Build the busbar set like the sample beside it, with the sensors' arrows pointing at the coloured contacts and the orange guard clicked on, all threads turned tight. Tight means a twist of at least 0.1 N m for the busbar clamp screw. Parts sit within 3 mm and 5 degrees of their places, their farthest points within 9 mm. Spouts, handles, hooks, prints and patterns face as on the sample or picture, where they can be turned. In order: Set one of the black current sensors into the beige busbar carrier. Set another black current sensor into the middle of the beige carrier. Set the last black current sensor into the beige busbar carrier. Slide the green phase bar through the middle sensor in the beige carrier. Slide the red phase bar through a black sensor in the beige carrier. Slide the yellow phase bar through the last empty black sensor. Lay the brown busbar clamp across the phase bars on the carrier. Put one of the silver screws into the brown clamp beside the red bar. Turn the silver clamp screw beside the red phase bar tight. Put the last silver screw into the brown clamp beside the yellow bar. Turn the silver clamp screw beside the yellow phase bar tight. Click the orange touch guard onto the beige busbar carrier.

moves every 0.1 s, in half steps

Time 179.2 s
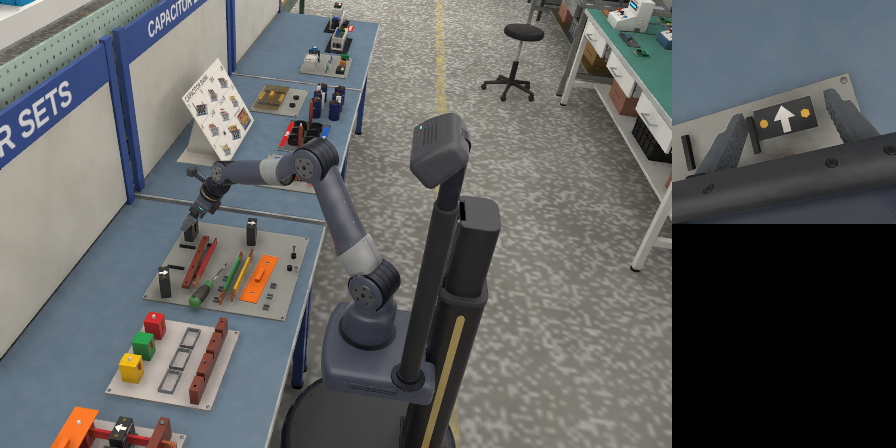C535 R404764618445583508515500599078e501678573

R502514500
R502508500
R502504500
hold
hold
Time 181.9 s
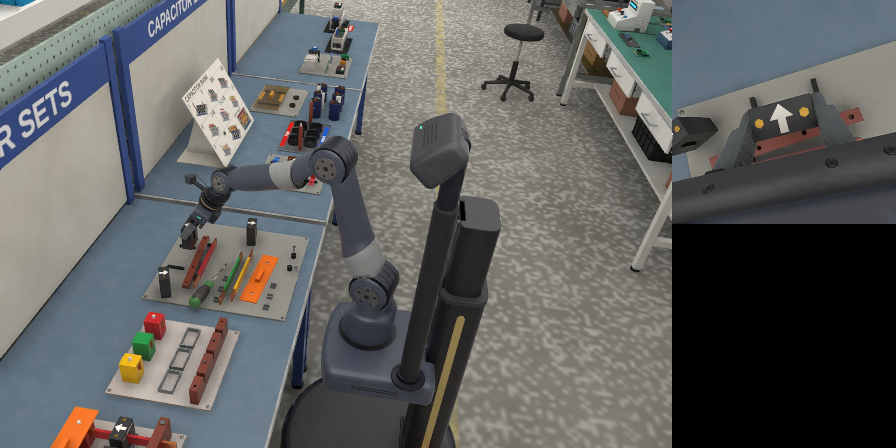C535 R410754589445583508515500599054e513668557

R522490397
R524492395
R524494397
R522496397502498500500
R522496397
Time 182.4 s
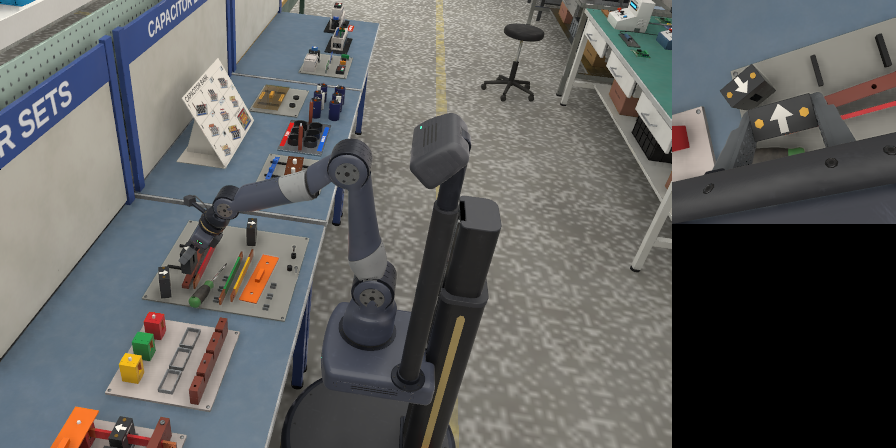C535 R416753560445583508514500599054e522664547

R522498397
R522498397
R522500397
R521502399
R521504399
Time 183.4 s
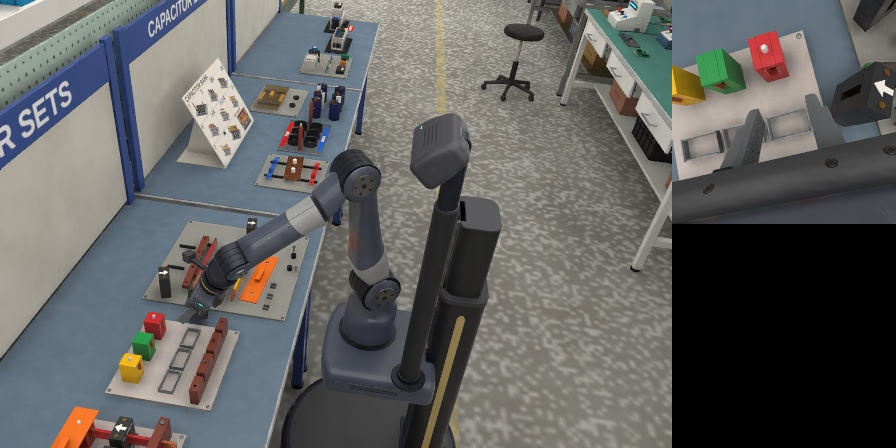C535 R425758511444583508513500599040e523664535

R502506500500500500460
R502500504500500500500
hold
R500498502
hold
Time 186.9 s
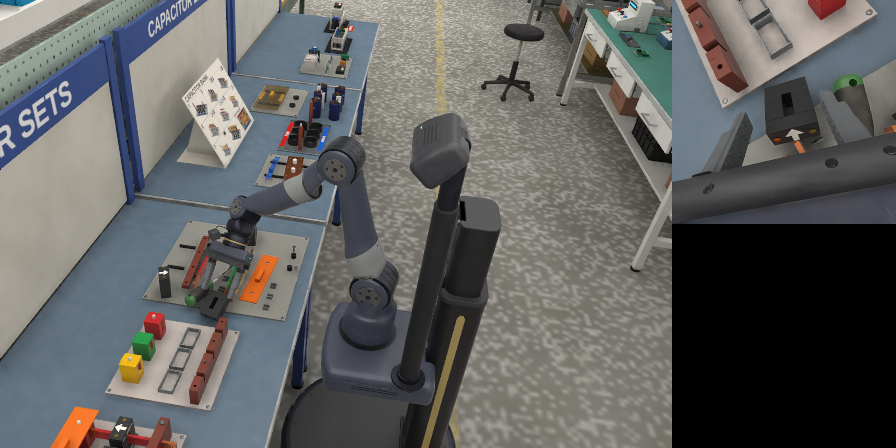C535 R440765539474574438408501540070e516666555

R500526504500498500500
R500526502
R500524500
R502518500
R502514500
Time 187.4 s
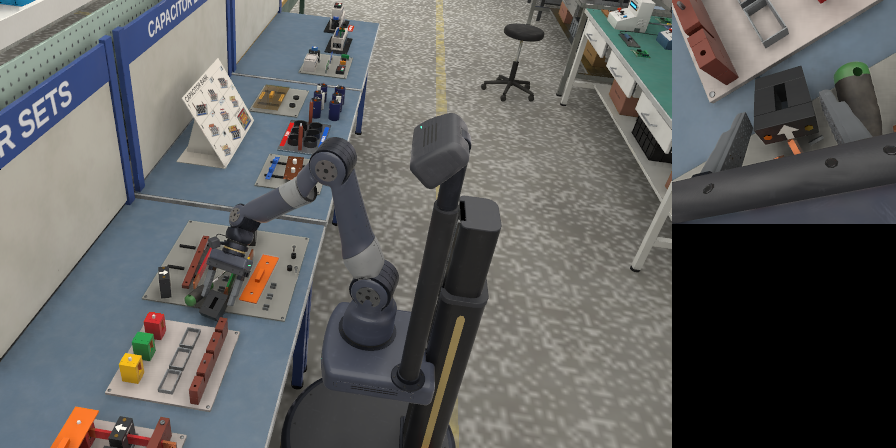C535 R440772539474574438408501539070e511669557

R502510500
hold
hold
R500498502500500500460
R500498502500500500460
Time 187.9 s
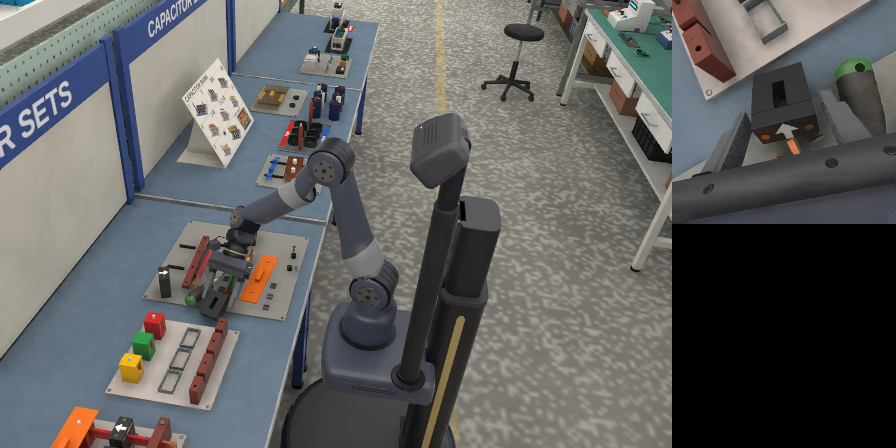C535 R440773539474574438408501539068e510669557

R502500500500500500460
R502500500500500500460
R502500500500500500490
R502500500500500500490
R502500500500500500490
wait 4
R500480500
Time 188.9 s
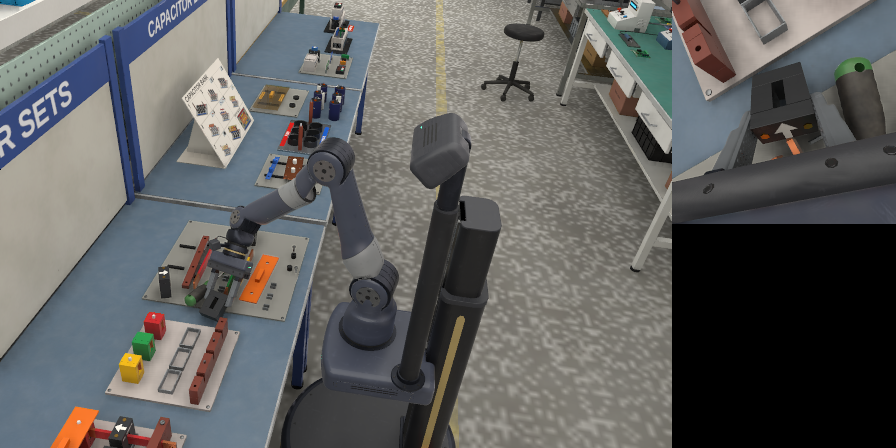C535 R440773539474574438408501539054e510669557

R498462498502504498500
R494452494508510497500
R491452489514518495500
R489462483519524491500
R487474481521528489500
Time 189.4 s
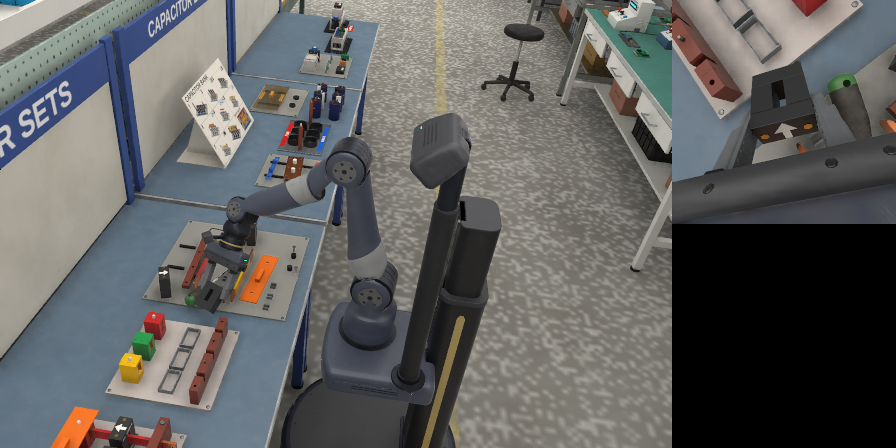C535 R438763536471583453415500553054e521665551

R487482481521530487500
R489486483519528485500
R489488481517528483500
R489490481517530483500
R491490481517530483500
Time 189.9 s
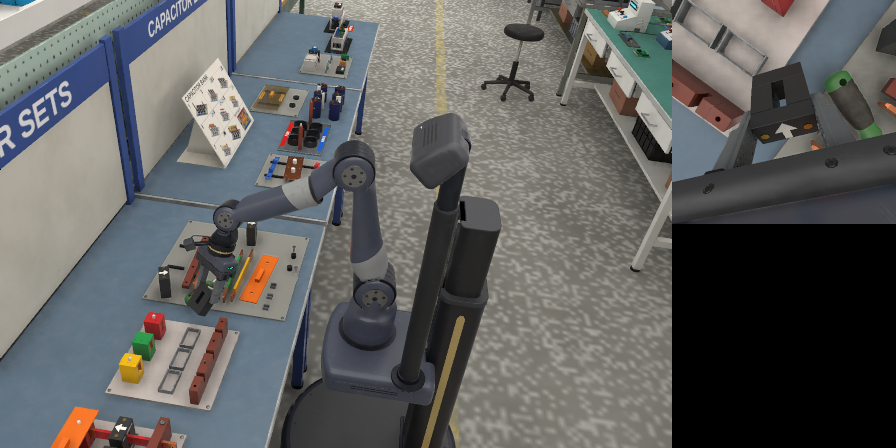C535 R435760531474593475431500572054e523664545

R493492481515530481500
R493494479513530481500
R491492479514530479500
R493492479512528479500
R493494479512528479500
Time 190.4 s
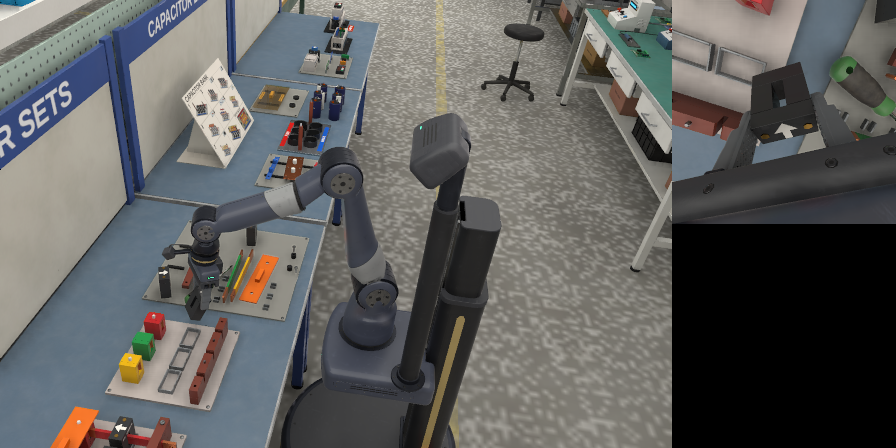C535 R432759525490599495456501590054e516666541

R494494477510530477500
R494494475508530476500
R496494476508528476500
R496494474506528476500
R494494475504530476500
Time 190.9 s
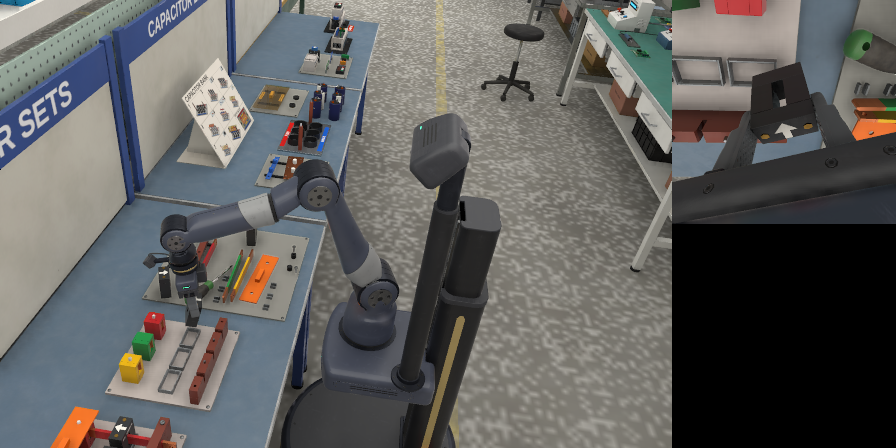C535 R431758518513599502482501598054e502672535

R494496473504530476500
R496498474502528476500
R496498474500528476500
R496498478500526478500
R497502480499520482500
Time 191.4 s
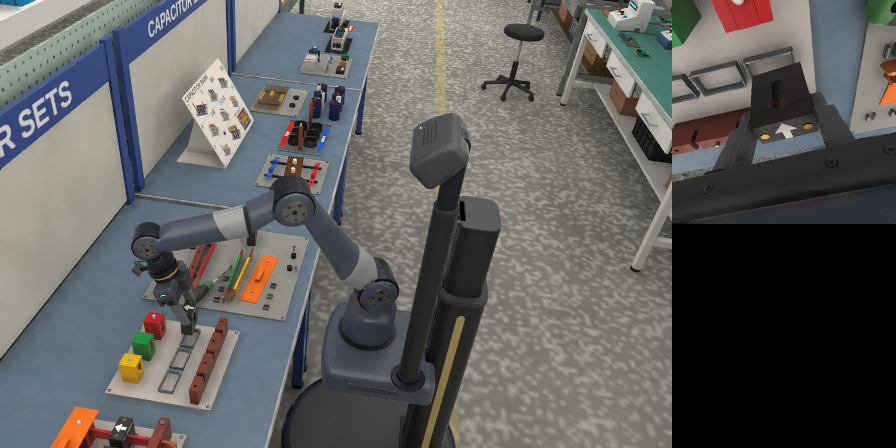C535 R429758510535594497508501600054e489682532

R499508488499512488500
R500514494498506494500
R502510498500504498500
hold
R502496502
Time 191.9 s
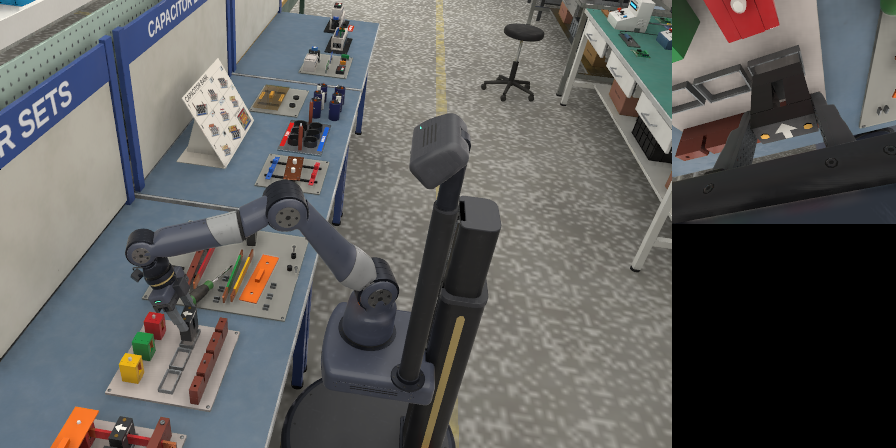C535 R429761509539592495513500599054e485685531

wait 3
R502496502
hold
hold
R504502502
R504508502498502502500
R504512502
R504514502500502500500
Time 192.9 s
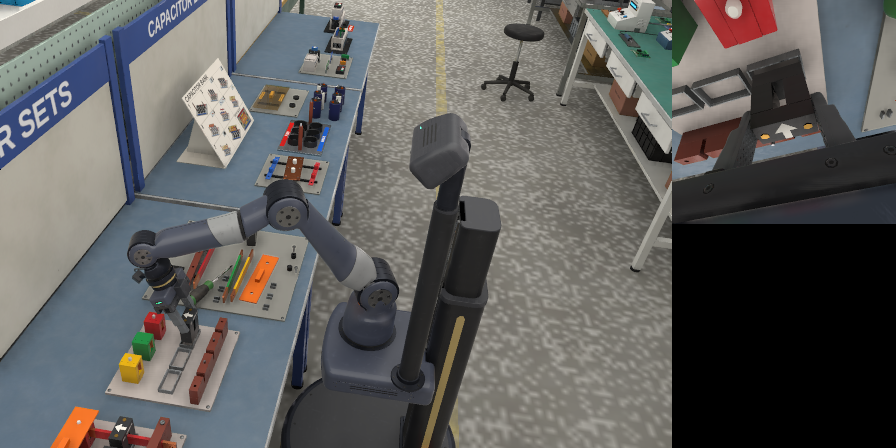C535 R429764509538592494514501599054e485685532

R502514500
R502512502
R504510502
R504506502
hold
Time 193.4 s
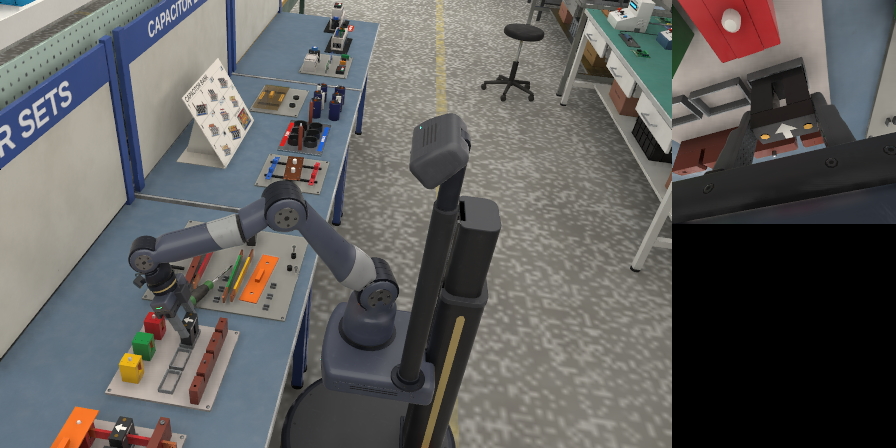C535 R429767509538592494514501599054e485686531

hold
R502496502500500500500
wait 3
R502498502500500500512
hold
hold
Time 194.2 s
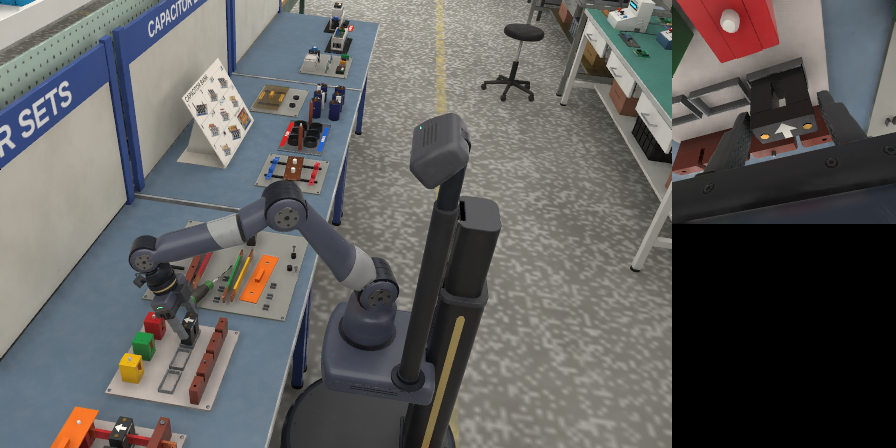C535 R429767509538592493514501599066e485685531

hold
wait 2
R502480500
R504462504
R507444517500494500500
R510436533500486498486
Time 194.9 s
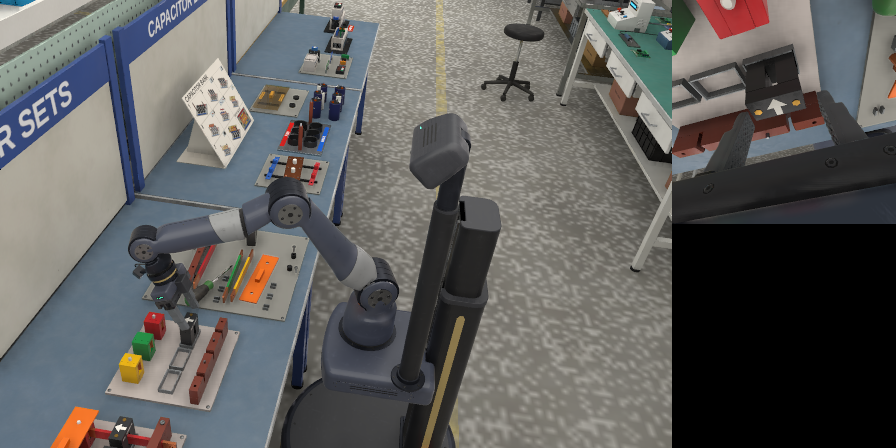C535 R430758511538592495511501599066e487684532

R516446555500474498500
R521466574500466496500
R524476584500464496500
R522484584500464496500
R524490584500462496500
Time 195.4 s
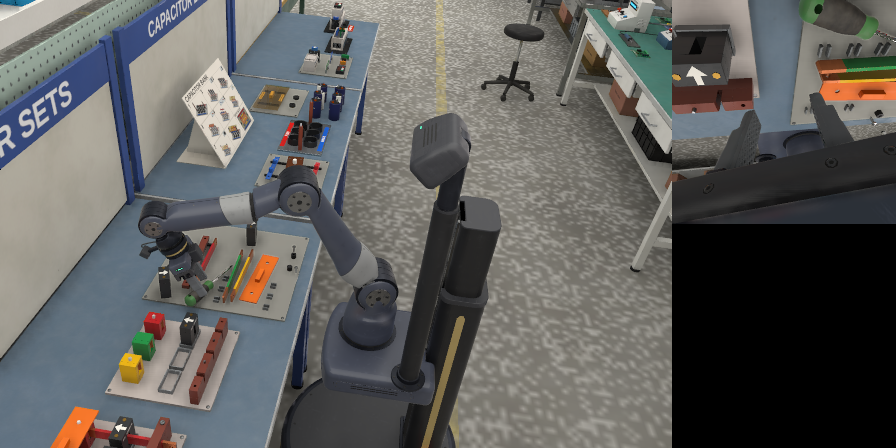C535 R435751532540591508480501598052e492679538

R522494584500462498500
R522494584502462498500
R520496584502464498500
R520498584502464496500
R520498584500462496500
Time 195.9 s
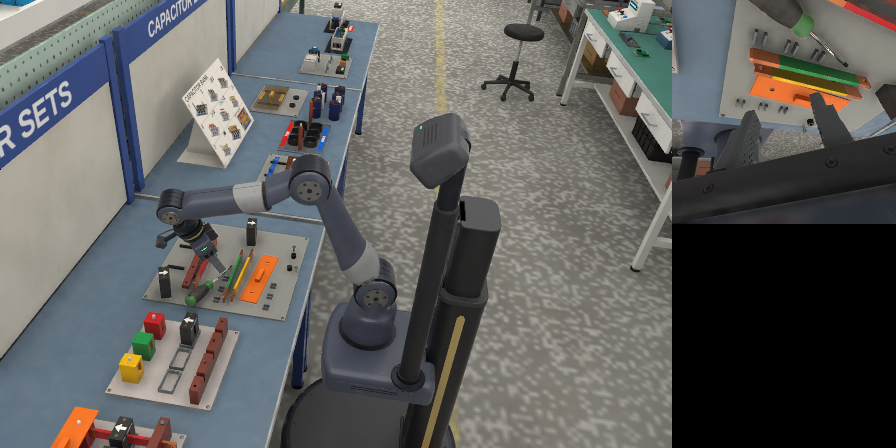C535 R440750555537590523447501585052e498674543

R520498582500462498500
R520500582502464498500
R520500582504462498500
R520502582502462498500
R520502582502462498500
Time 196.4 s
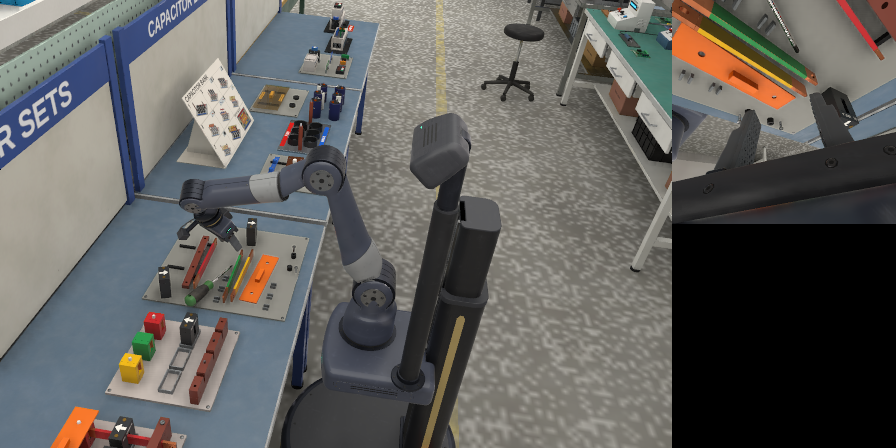C535 R445751577528589536421501561052e506670548

R518502580502464500500
R518502582502464500500
R518502582502462498500
R516502579502462498500
R516502579502464500500
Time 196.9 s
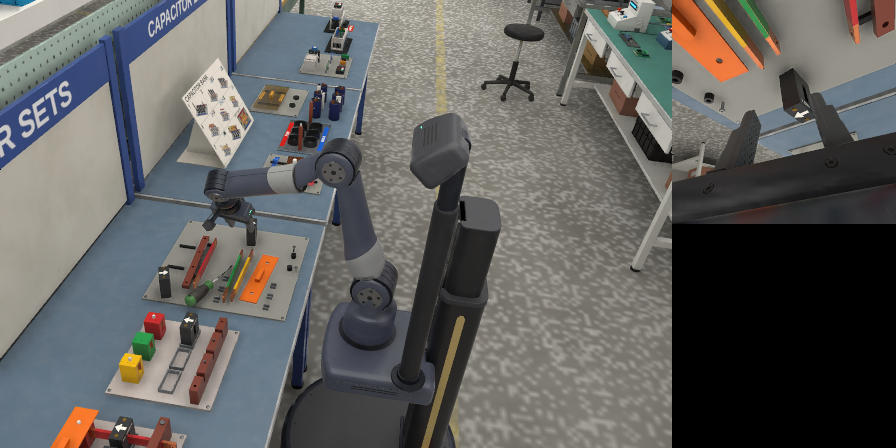C535 R449752599515588545405501530052e515667553

R518504580504464500500
R518506578504462500500
R515506569502466500500
R512506557502474500500
R507514537502484500500
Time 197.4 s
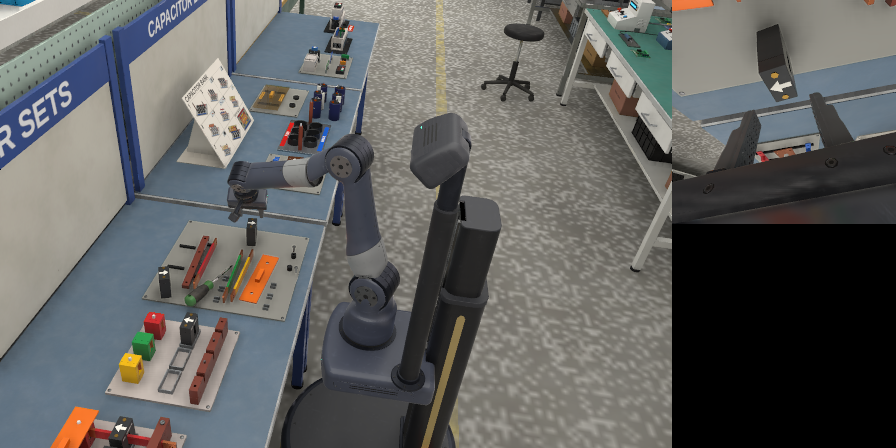C535 R453753618501587550400500501052e521665556

R505518516500492500500
R502514504500496500500
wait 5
R500500500
hold
hold
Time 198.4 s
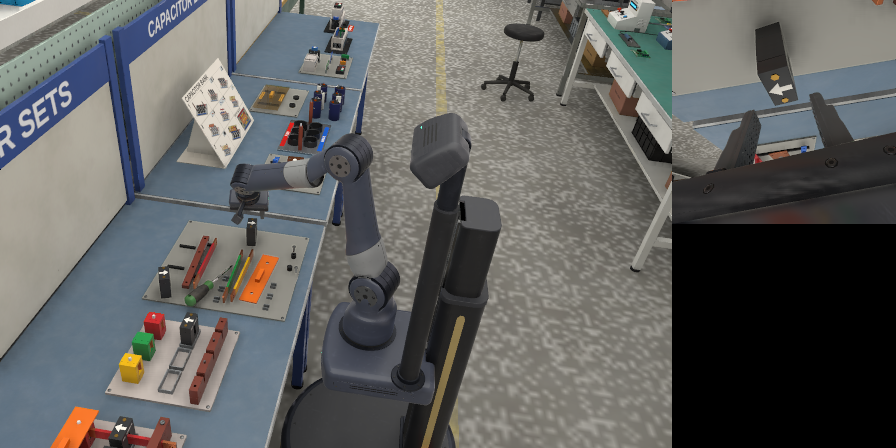C535 R453756619499587550400500498052e521665557

hold
R500508500
R500518500
R500526500500502502500
R500526502
R502526502
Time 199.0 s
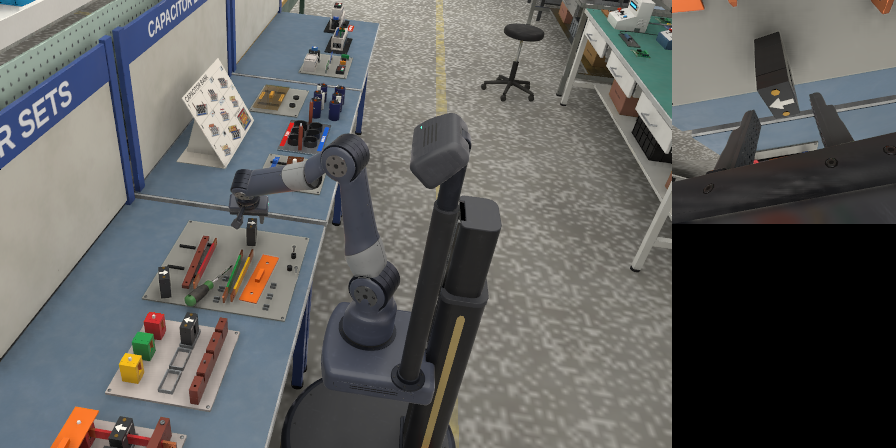C535 R453761619499587550400500499052e518666558

R500526500
R500524500
R500520500
R502514500
R502510500
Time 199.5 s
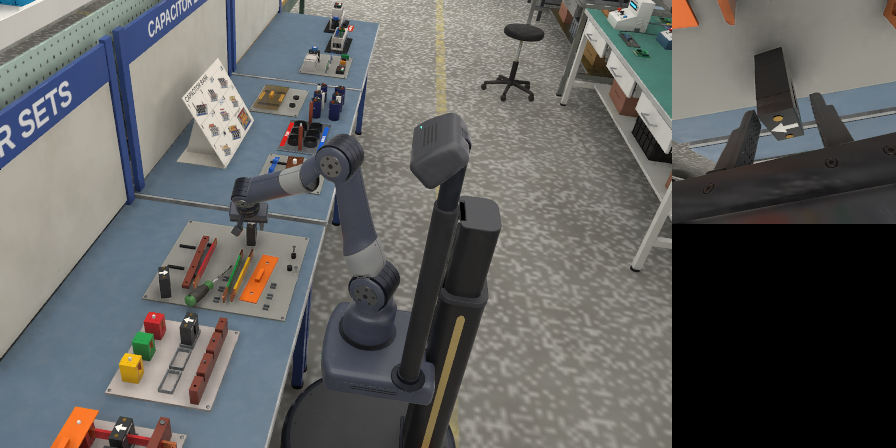C535 R453767619499587550400500499052e515668560

hold
hold
R500498500500500500460
R500498500500500500460
R500500500500500500460
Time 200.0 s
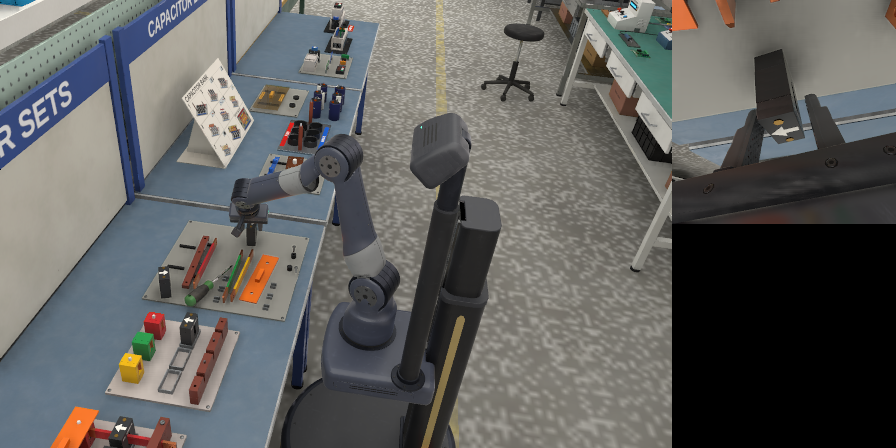C535 R453768619499587550400500499039e515668560

R502500500500500500461
hold
hold
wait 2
R500480498
R500462496500504500500
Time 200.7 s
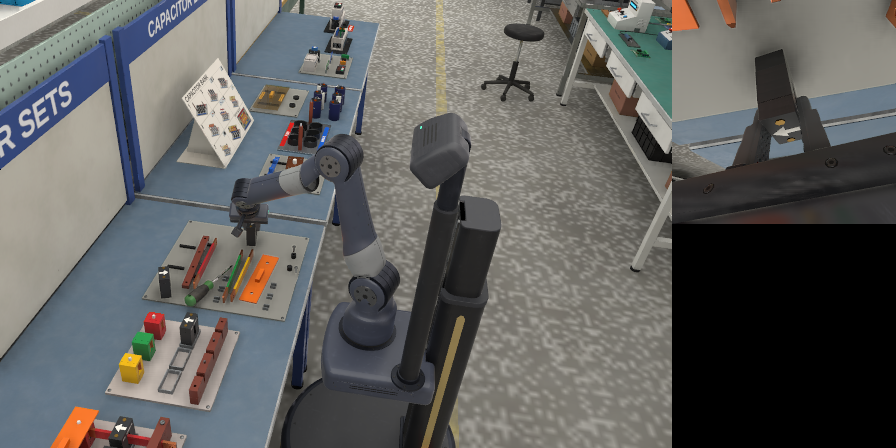C535 R453767619499587550400500499028e516667560

R497446484502512500500
R496442470502522500500
R495450458500532500500
R495464454500536500500
R494472451502538500500
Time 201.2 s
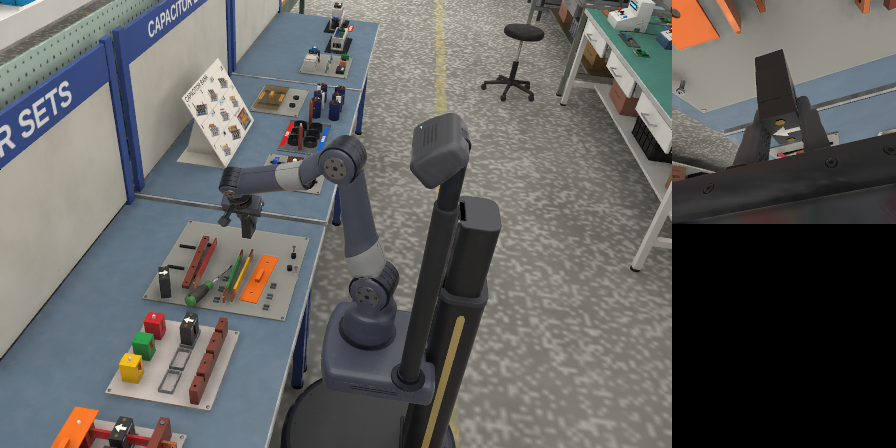C535 R452754610511587549402500522028e517666556

R494478451502538500500
R494482449500538500500
R494482449500538500500
R494484449500538500500
R494486449502538500500
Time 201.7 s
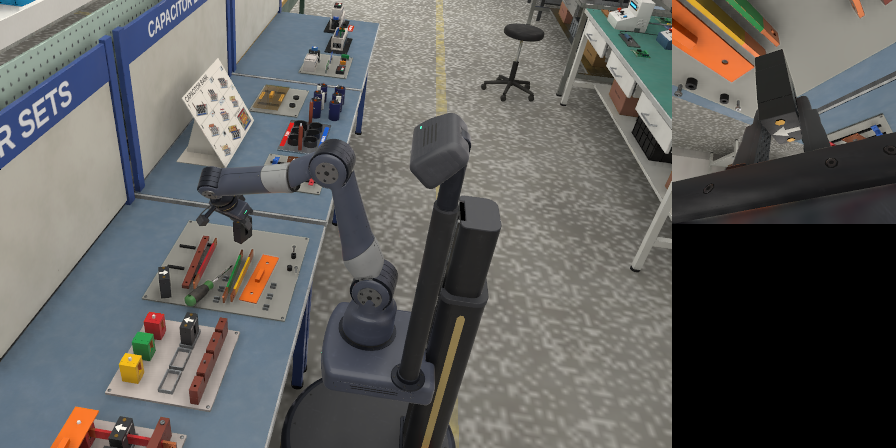C535 R450750597527587542416500555028e510668554

R494488449502538500500
R494486449500538500500
R494488449500536500500
R494488449500538500500
R494490447500538500500
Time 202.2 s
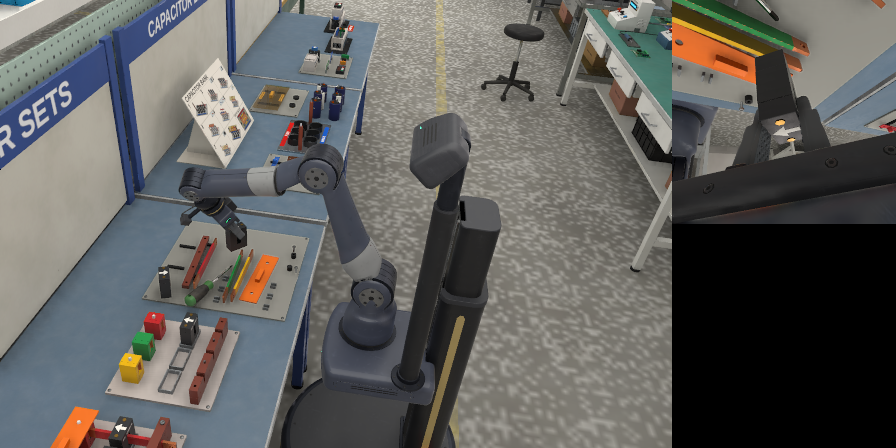C535 R448747582540587530441500581028e504671552

R494490447500538500500
R492490447502538500500
R492490449502538500500
R492490449500536500500
R492490447500536500500
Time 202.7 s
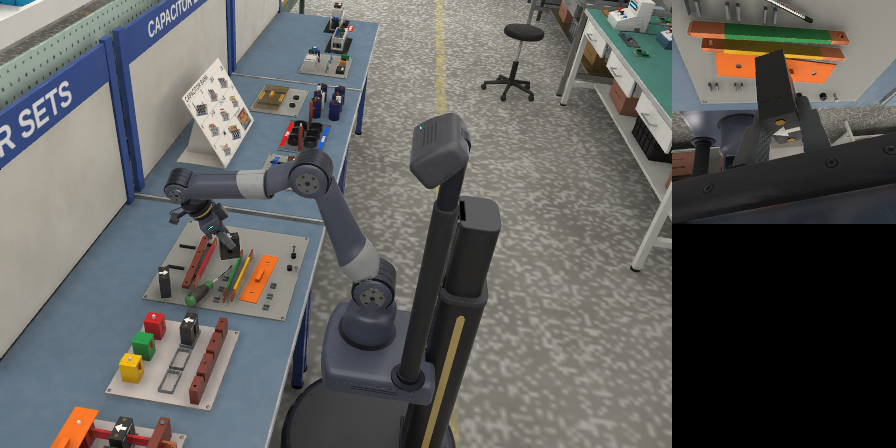C535 R446745568548586514473500596028e499674551

R492490447500538502500
R492492449500538502500
R492492449500538500500
R490492447500538500500
R490490447500538500500
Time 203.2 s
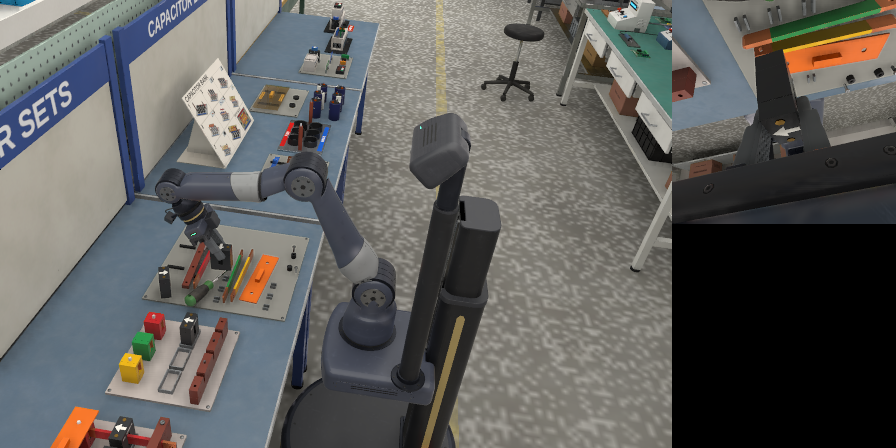C535 R443744553550587496509500600028e496676549

R490492447500538500500
R490492449500536500500
R490492449500536500500
R490492449500538500500
R490492447500538500500
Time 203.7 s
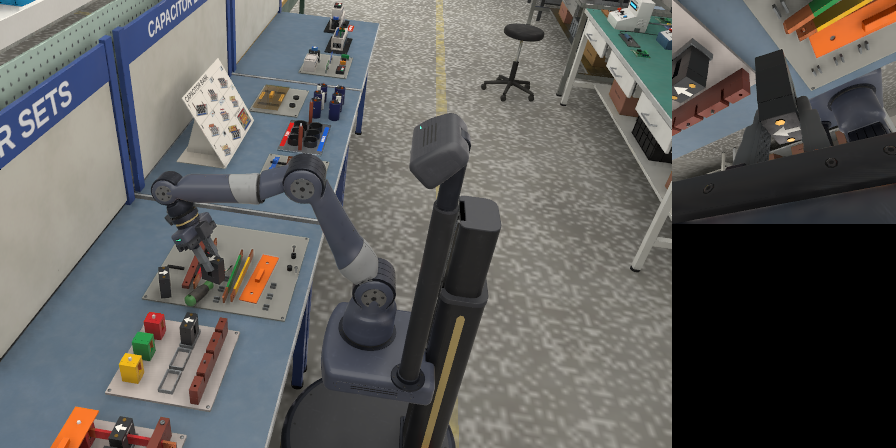C535 R439742539546586479543500590028e496676548

R490494449500538502500
R488494451500538502500
R488494451500538500500
R488494449500538500500
R488494449500536500500
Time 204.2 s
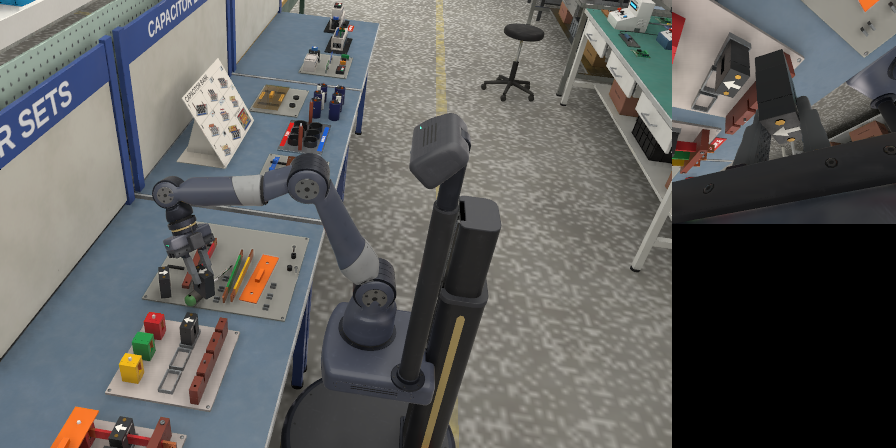C535 R436742524535587464572500569028e498674545

R488494451502536500500
R488496451502538500500
R487496453500538502500
R487496453500536502500
R487498453500538500500
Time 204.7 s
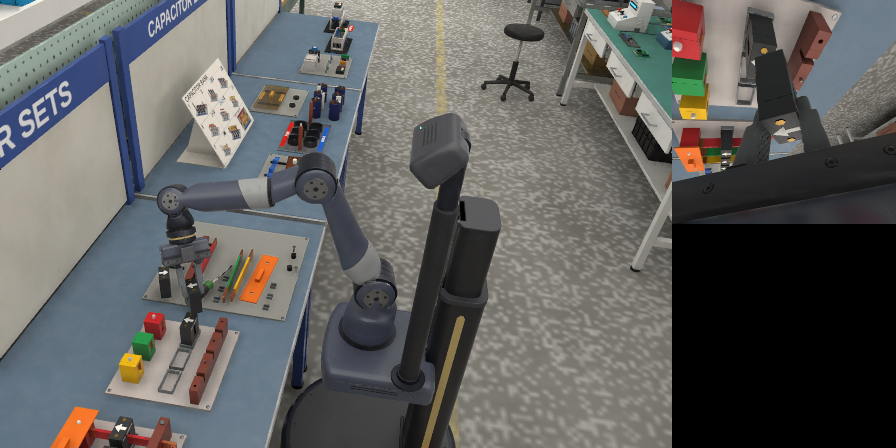C535 R432741510520587455592500540028e502672542

R487500453500538500500
R485502453500536502500
R485506453500536502500
R487512455500538500500
R487524455500538500500
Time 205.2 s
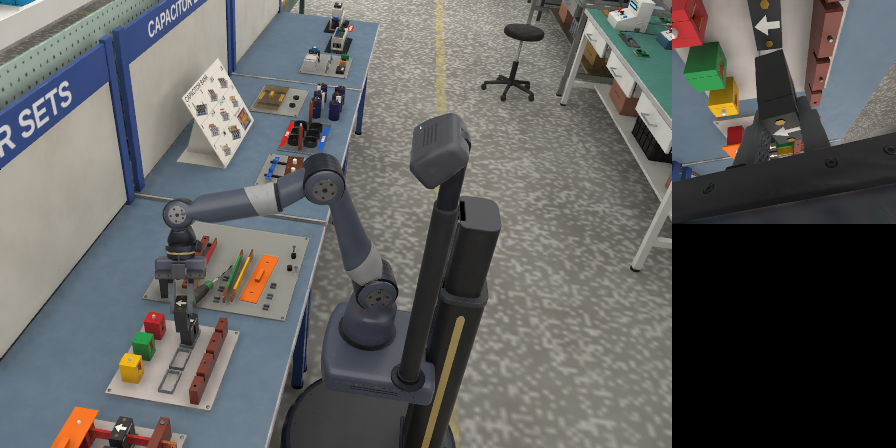C535 R427744496503587450600500505028e506670539

R489540459500534500500
R494556473500522500500
R499564490500510502500
R500554500
R502536502500500500500
